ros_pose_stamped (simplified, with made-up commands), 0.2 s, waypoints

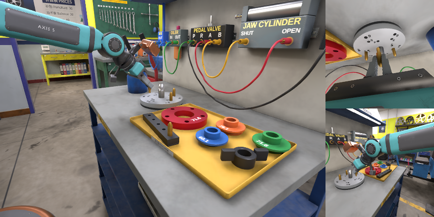R 717 165 94, 67 14 -73, -21 98 0, 13. Camera 503 -564 262, 33 88 -34, 93 -36 0
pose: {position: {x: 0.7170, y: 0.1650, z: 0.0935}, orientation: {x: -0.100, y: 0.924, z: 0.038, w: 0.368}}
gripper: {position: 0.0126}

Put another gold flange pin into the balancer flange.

pose: {position: {x: 0.7242, y: 0.2098, z: 0.0827}, orientation: {x: -0.127, y: 0.920, z: 0.052, w: 0.366}}
gripper: {position: 0.0004}
